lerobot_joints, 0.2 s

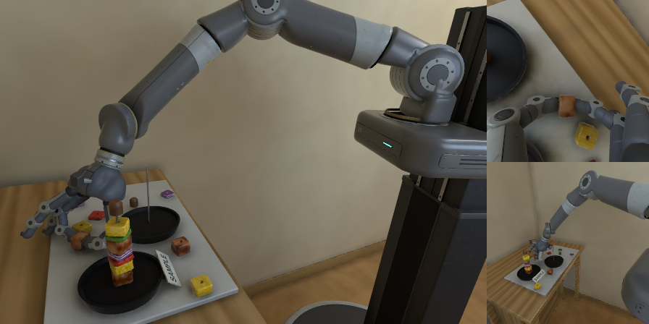R joints 13 69 18 70 9 32 -14, 812 86 29, 30 39 -87, 93 -33 18, 21, tips 0 -25 157, 30 94 176, 0 19 160, -30 94 176. Torso joints 831. Base. Camera 548 671 443, -13 -93 -35, -99 11 7
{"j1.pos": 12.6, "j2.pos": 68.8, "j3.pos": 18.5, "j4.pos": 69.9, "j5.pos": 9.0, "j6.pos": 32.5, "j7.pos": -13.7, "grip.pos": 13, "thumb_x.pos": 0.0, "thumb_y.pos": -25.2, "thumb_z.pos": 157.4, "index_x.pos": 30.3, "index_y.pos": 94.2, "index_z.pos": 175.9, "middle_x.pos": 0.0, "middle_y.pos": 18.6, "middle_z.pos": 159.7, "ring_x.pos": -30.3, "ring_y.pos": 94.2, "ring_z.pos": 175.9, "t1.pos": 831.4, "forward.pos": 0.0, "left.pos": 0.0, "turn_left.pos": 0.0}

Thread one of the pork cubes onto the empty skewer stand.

{"j1.pos": 12.8, "j2.pos": 68.8, "j3.pos": 18.6, "j4.pos": 70.0, "j5.pos": 9.1, "j6.pos": 32.5, "j7.pos": -13.8, "grip.pos": 4, "thumb_x.pos": 0.0, "thumb_y.pos": -21.3, "thumb_z.pos": 155.9, "index_x.pos": 30.3, "index_y.pos": 94.2, "index_z.pos": 175.9, "middle_x.pos": 0.0, "middle_y.pos": 13.2, "middle_z.pos": 157.9, "ring_x.pos": -30.3, "ring_y.pos": 94.2, "ring_z.pos": 175.9, "t1.pos": 831.4, "forward.pos": 0.2, "left.pos": 0.0, "turn_left.pos": 0.0}
